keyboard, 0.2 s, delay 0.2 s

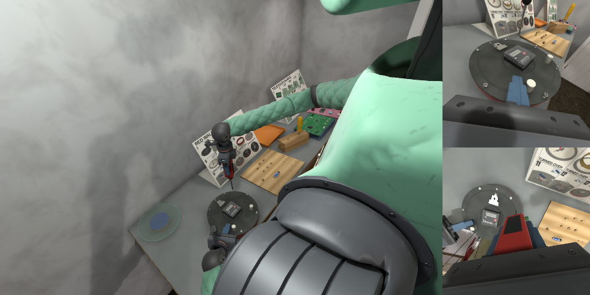R -74 675 715, 0 100 0, 22 0 98, 42. L -105 835 514, 20 40 89, 98 0 -22, 0. Base. Camera 888, -10 60 79, 99 16 0

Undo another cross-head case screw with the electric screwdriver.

R> a8 f10 s1 x10 B 0 0 -0.1
